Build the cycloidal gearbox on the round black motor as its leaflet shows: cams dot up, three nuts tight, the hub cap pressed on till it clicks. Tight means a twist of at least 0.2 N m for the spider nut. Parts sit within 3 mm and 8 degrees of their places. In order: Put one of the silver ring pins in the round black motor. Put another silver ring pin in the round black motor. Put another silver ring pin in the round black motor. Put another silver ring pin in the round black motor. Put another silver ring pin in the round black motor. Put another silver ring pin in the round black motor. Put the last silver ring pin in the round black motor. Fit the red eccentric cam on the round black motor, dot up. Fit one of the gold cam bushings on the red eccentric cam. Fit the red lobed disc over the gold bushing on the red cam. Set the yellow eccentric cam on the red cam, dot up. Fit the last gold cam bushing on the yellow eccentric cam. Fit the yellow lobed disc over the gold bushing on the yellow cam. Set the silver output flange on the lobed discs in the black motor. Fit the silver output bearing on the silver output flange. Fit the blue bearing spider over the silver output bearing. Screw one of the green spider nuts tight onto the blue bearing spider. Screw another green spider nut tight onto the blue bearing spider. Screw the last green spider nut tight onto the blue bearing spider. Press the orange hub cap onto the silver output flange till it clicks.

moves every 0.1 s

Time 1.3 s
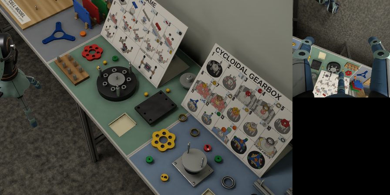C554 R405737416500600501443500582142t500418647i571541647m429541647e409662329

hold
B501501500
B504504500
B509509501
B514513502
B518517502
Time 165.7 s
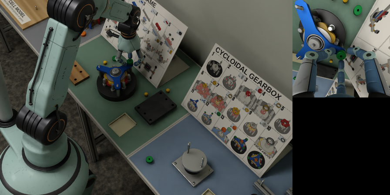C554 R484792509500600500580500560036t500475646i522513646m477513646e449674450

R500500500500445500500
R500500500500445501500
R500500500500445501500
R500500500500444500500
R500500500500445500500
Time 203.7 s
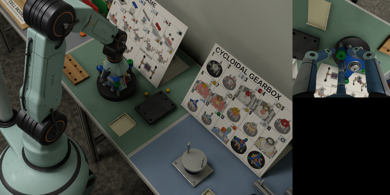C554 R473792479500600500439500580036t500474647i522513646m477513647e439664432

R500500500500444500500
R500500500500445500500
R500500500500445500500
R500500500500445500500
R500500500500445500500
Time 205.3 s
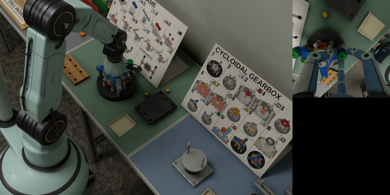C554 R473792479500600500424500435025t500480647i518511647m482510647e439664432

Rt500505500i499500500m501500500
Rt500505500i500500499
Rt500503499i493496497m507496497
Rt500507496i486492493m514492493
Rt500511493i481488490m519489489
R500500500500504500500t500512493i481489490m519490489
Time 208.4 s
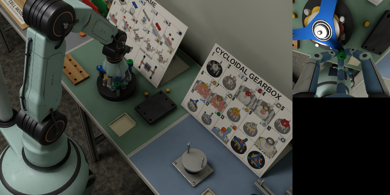C554 R472792479500600500542500409019t500483646i516509647m484507647e439664432

R501498500500555499500
R501498500500555499500
R501498499500552500500
R501498499500532500500
R501498499500512500500
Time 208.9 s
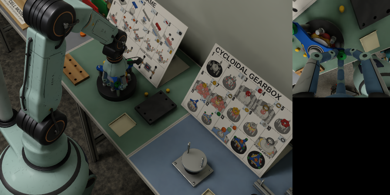C554 R473792479500600500464500407019t500484646i516509647m484507647e439664432

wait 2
Rt500510495i486494493m514494493
Rt500503499i495498498m505498498
Rt500499500i501501500m499501500
Rt500497500i503502500m498502500
Rt500495500i504503500m496502500
Rt500492500i505503500m494505499
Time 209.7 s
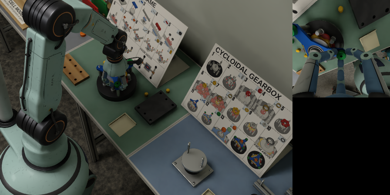C554 R473791479500600500464500407027t500480647i519511647m481509648e439663431

Rt500494500m496504499
Rt500497500
R500500500500496500500m500501500
R500500500500477500500
R500500500500456500500
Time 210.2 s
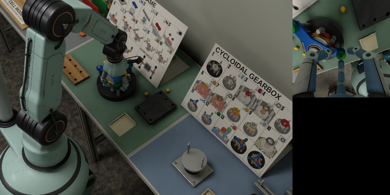C554 R473791479500600500477500403036t500474647i523513647m477513647e439663431

R500500500500446500500
R500500500500445500500
R500500500500445500500
R500500500500445501500
R500500500500444501500
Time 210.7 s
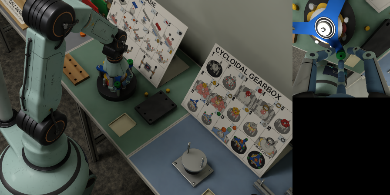C554 R473791479500600500571500430036t500474647i523513647m477513647e439663432

R500500500501445500500
R500500500501445500500
R500500500500444500500
R500500500500445500500
R500500500500445501500
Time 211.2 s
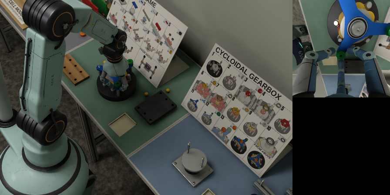C554 R473791479500600500599500516036t500474647i523513647m477513647e439663431

R500500500500445501500
R500500500500444500500
R500500500500444500500
R500500500500445500500
R500500500500445500500
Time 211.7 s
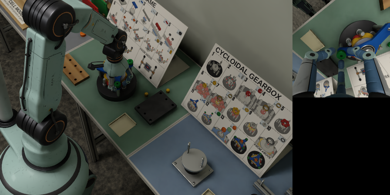C554 R473791479500600500527500596036t500474647i523513647m477513647e439663431

R500500500500445500500
R500500500500444500500
R500500500500445500500
R500499500500445501500
R500499500500445501500
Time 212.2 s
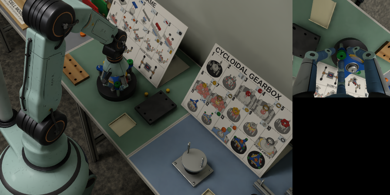C554 R473791479500600500431500572036t500474647i523513647m477513647e439663431

R500500500500445500500
R500501500500444500500
R499500500500444500500
R500500500501445500500
R500500500501445500500
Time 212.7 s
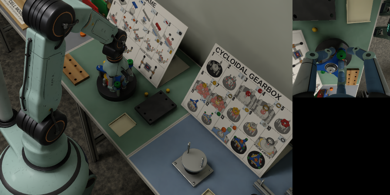C554 R473791479500600500403500477036t500474647i523513647m477513647e439663431

R500500500500449500500
R500500500500468500500
hold
hold
hold
Rt500505500i494497500m505497500
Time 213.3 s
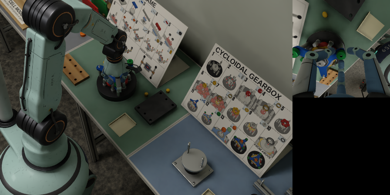C554 R473791479500600500425500434036t500474647i523513647m477513647e439663431

hold
Rt500505500m505497500
Rt500505500i494497499m505497500
Rt500505500i494497499m505497500
Rt500505500i499499500m501500500
